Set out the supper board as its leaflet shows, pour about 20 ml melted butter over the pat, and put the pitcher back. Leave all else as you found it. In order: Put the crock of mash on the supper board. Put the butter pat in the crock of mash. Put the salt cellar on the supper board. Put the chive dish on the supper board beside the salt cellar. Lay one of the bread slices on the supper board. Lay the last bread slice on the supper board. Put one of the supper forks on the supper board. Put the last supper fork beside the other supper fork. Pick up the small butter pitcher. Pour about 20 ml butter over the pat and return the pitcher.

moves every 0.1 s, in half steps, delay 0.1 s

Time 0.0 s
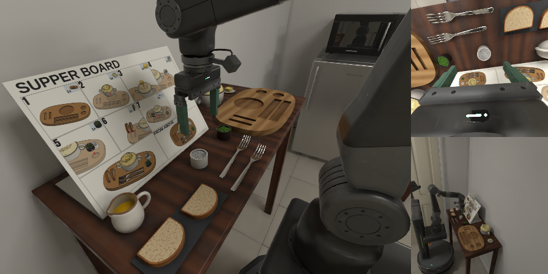C533 R497563360500600500442500418110e568467313

hold
B500496500
B501484500
B502469500
B502455500
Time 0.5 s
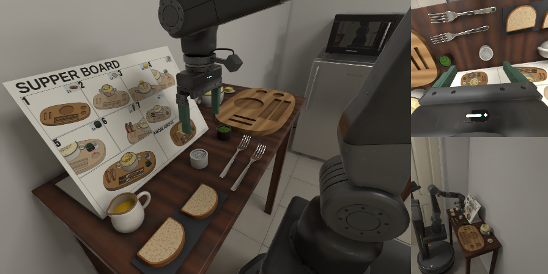C533 R500563365500600500442500418110e571467319

B503446500
B503442500
B503444500
B503449500
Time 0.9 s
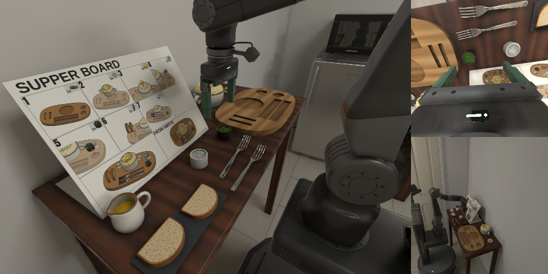C533 R513563386500600500442500418110e584467339

B503459500
B502472500
B500487500
hold
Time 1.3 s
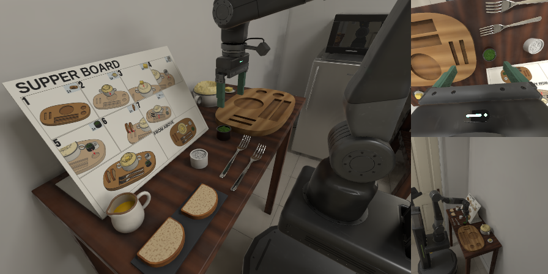C533 R520563397500600500442500418110e590467349

hold
hold
hold
R502500502
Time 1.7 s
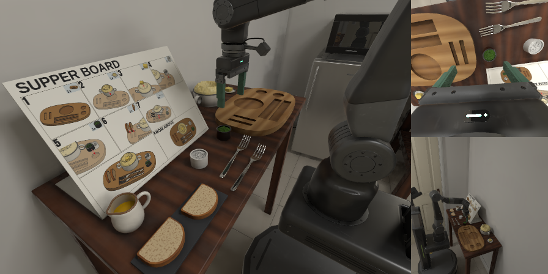C533 R520563397500600500442500418110e590467349

R501500508500504500482
R501498524498514500500
R500496546494526499460
R500498577490540499500
